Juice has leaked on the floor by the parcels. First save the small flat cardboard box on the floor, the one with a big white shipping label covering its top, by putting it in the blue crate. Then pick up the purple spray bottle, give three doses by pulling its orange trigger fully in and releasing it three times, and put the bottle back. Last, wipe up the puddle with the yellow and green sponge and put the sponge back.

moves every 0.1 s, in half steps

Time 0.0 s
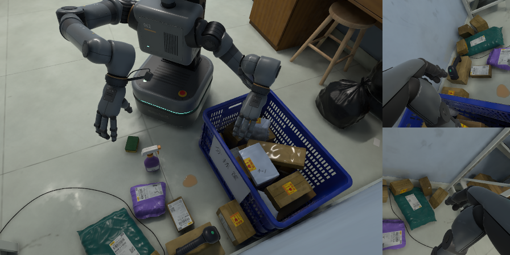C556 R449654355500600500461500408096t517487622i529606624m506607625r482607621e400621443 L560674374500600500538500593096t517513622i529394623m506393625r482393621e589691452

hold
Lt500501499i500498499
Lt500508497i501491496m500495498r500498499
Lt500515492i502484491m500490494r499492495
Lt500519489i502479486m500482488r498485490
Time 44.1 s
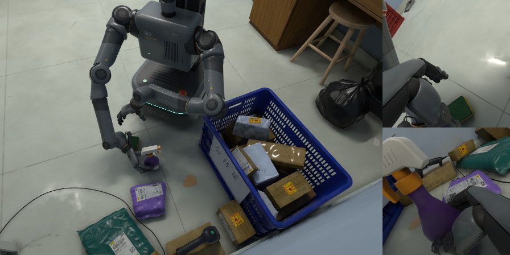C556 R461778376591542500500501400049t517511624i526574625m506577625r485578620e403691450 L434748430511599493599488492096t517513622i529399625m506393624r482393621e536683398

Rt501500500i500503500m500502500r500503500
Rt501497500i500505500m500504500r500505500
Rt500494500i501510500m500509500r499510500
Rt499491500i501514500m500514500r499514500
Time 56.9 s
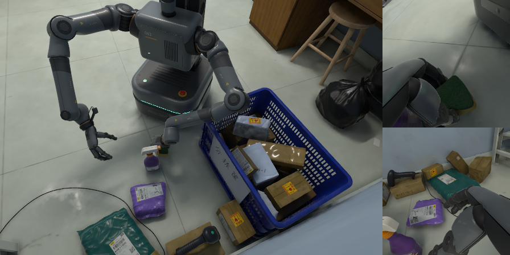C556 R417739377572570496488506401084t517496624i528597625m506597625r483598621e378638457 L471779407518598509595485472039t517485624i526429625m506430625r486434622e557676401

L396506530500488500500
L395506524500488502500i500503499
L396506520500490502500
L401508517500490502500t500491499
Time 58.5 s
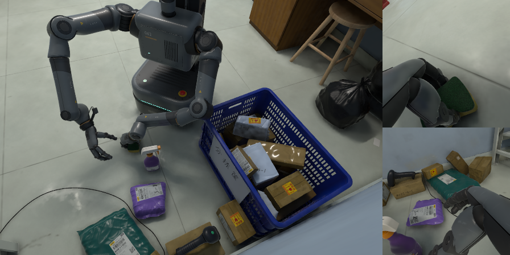C556 R417739377572570496488506401084t517496624i528597625m506597625r483598621e378639457 L428789417516598511598485487038t517485624i526430625m506431625r486435622e523696405

hold
L500500500
hold
hold
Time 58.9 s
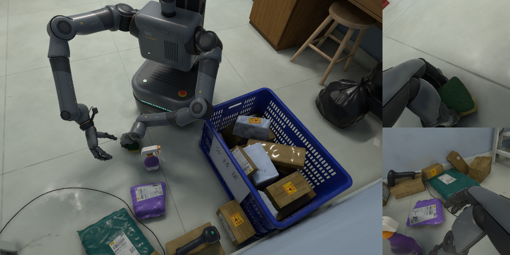C556 R417739377572570496488506401084t517496624i528597625m506597625r483598621e378639457 L428789417516598511598485487038t517485624i526430625m506431625r486434622e523696405

hold
hold
Lt500492499i500501499m500499499r500501500
Lt500502500i501491500m500489500r499488501
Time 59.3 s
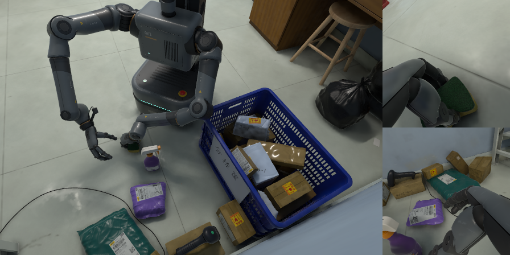C556 R417739377572570496488506401084t517496624i528597625m506597625r483598621e378638457 L428789417516598511598485487039t517485624i526430625m506431625r486434622e523696405

Lt500512500i502480500m500482501r498480501
Lt500515499i502479499m500478500r498478499
Lt500512499i502484499m500480500r498482499
Li501493499m500482499r499486499
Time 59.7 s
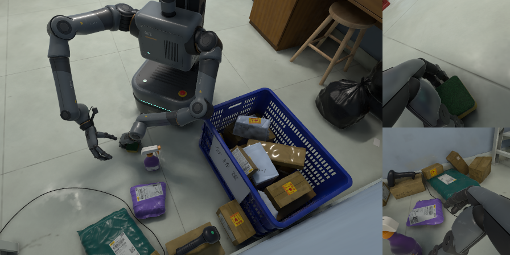C556 R417739377572570496488506401084t517496624i528597625m506597625r483598621e378638457 L428789416516598511598486487074t517500624i528407625m506412624r484411622e524696405

Lt500502500i500499500m500485499r499487498
Lm500488499r499490498
Lt500499500m500491500r499493498
Lr500502500
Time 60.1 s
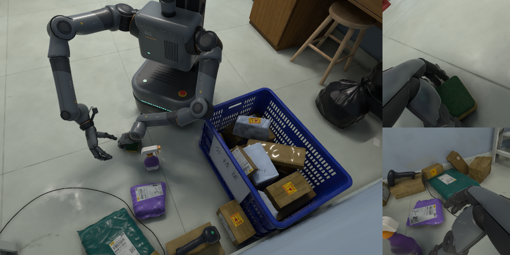C556 R417739377572570496488506401084t517496624i528597625m506597625r483598621e378639457 L428789416515598511598486487082t517502624i528405625m506403623r482398620e524696405

Lr501506501
Lm500494501
Lr500504501
L502504500m500495501
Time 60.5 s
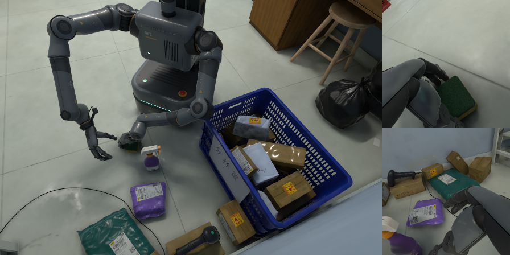C556 R417739377571570496488506401084t517496624i528597625m506597625r483598621e378639457 L428788416515598511598486487081t517502624i528405625m506403624r483404621e524696405

L504484501m500495501r500501500
L506458501m500496501
L513426498502500498500m500503500
L527406497m500506500
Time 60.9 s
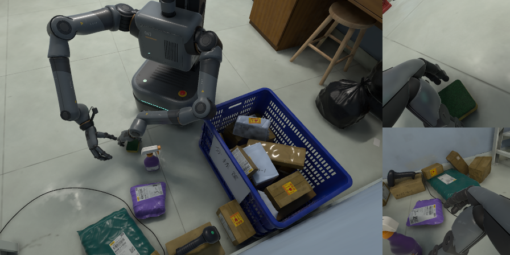C556 R417739377572570496488506401084t517496624i528597625m506597625r483598621e378639457 L429780416516598512598486487083t517502624i528405625m506399625r483405621e528692402

L544402493
L557408491m500503500
L553426490
L542446494e543458490
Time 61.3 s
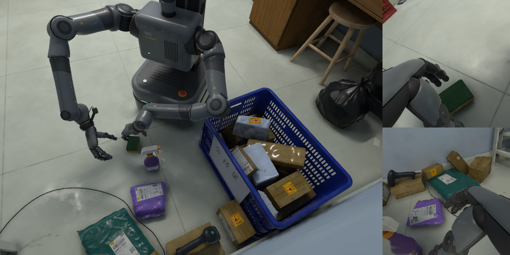C556 R417739377572570496488506401084t517496624i528597625m506597625r483598621e378639457 L439763415516598511598486487080t517502624i528405625m506404625r483405621e541681398

L523472496e524474495
L509490498e507488497
hold
L500500500
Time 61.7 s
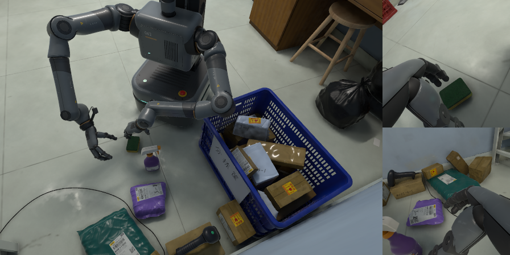C556 R417739377572570496488506401084t517496624i528597625m506597625r483598621e378638457 L443757414516598512598485487080t517502624i528405625m506405625r483405621e544678397

hold
hold
hold
hold
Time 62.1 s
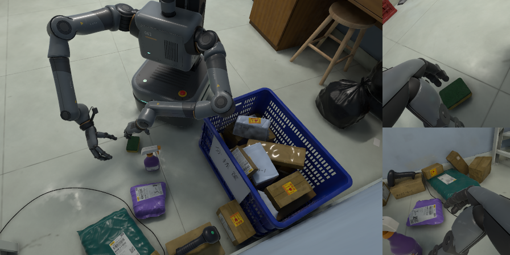C556 R417739377572570496488506401084t517496624i528597625m506597625r483598621e378638457 L443757414516598512598485487080t517502624i528405625m506405625r483405621e544678397

hold
hold
hold
hold
